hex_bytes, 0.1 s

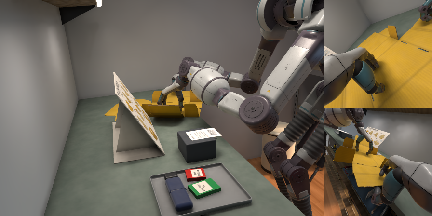R 76 472 1640, -10 91 -39, -65 -36 -67, 26, tips 24 26 134, 25 91 135, 9 55 93. L 21 465 1325, 0 100 0, 91 0 -42, 62, tips 22 -17 153, 30 -99 154, 6 -99 155. Base. Camera 489, -2 32 95, 100 8 0

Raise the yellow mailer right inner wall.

85E8867A67EF80B7C1C7A8008008008008008008008008008008008008008008007E1800800800800800800800800800800800800
